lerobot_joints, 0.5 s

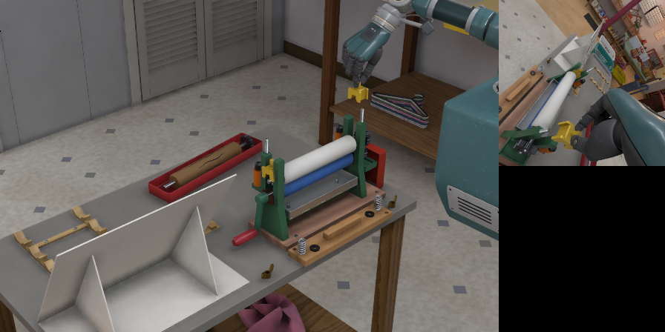R joints 78 56 -69 71 113 -79 -81, 608 -286 328, 21 -1 -98, 3 100 0, 0, tips 15 34 125, 16 55 126, 6 44 69, -10 41 61, -22 41 55. Torso joints 797. Base. Camera -490 1058 1116, 64 -57 -51, -67 -74 -1
{"j1.pos": 78.0, "j2.pos": 56.1, "j3.pos": -68.7, "j4.pos": 70.9, "j5.pos": 113.3, "j6.pos": -78.8, "j7.pos": -80.6, "grip.pos": 0, "thumb_x.pos": 15.2, "thumb_y.pos": 34.2, "thumb_z.pos": 124.7, "index_x.pos": 16.0, "index_y.pos": 55.1, "index_z.pos": 126.2, "middle_x.pos": 6.4, "middle_y.pos": 43.9, "middle_z.pos": 68.8, "ring_x.pos": -10.2, "ring_y.pos": 40.7, "ring_z.pos": 60.9, "little_x.pos": -21.6, "little_y.pos": 40.5, "little_z.pos": 55.4, "t1.pos": 796.7, "forward.pos": 0.0, "left.pos": 0.0, "turn_left.pos": 0.0}

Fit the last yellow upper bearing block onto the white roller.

{"j1.pos": 74.4, "j2.pos": 55.8, "j3.pos": -70.6, "j4.pos": 70.4, "j5.pos": 113.7, "j6.pos": -74.2, "j7.pos": -83.8, "grip.pos": 0, "thumb_x.pos": 16.1, "thumb_y.pos": 40.3, "thumb_z.pos": 123.4, "index_x.pos": 17.3, "index_y.pos": 49.6, "index_z.pos": 124.8, "middle_x.pos": 6.3, "middle_y.pos": 43.8, "middle_z.pos": 69.5, "ring_x.pos": -10.4, "ring_y.pos": 40.9, "ring_z.pos": 60.6, "little_x.pos": -20.9, "little_y.pos": 39.7, "little_z.pos": 56.2, "t1.pos": 796.7, "forward.pos": 0.2, "left.pos": 0.1, "turn_left.pos": 0.0}
